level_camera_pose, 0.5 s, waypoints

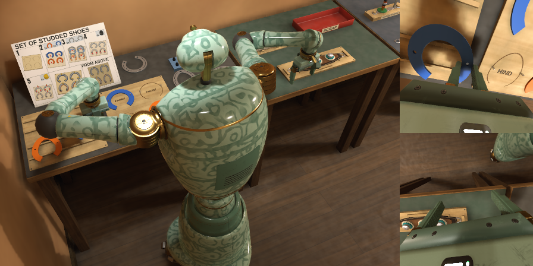R 456 1192 1331, 0 100 0, -86 0 -51, 110. L -453 1247 1109, 1 100 0, 91 -1 41, 25. Base. Camera 1303, -1 77 64, 100 1 0
R614798583500600500414500449110 L387812527501600500591499541025 B500500500

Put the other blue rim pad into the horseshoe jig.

L419811561501600499591499541016
